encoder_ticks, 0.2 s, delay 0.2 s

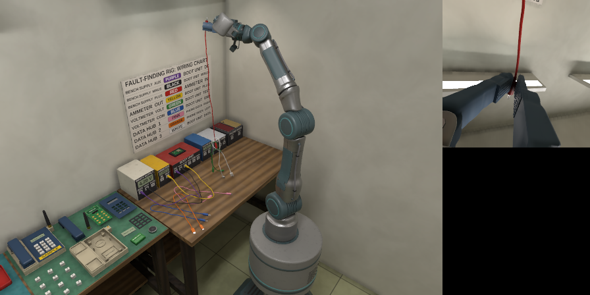R joints 20 -8 56 48 48 -24, 488 -22 859, 97 23 9, -24 96 16, 8. Torso joints 23. Base. Camera -455 1008 1087, 56 -66 -51, -77 -64 -1
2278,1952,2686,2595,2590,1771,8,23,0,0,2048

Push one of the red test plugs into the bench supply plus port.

2277,1950,2688,2599,2590,1768,8,23,0,0,2048
